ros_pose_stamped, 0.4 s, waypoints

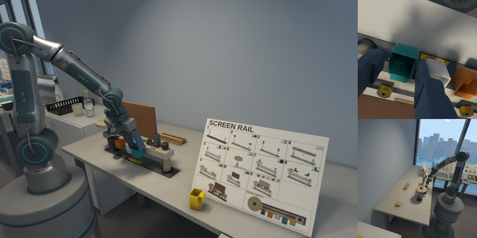R 383 -100 126, 23 5 -97, -25 97 -1, 52. Base. Camera 5 -1028 588, 54 77 -34, 80 -59 -7
pose: {position: {x: 0.3830, y: -0.1000, z: 0.1255}, orientation: {x: -0.126, y: 0.985, z: 0.011, w: 0.120}}
gripper: {position: 0.0522}
base: {forward: 0.0000, left: 0.0000, turn_left: 0.000}

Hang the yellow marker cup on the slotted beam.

pose: {position: {x: 0.3857, y: -0.1242, z: 0.1631}, orientation: {x: -0.129, y: 0.985, z: 0.011, w: 0.111}}
gripper: {position: 0.0591}
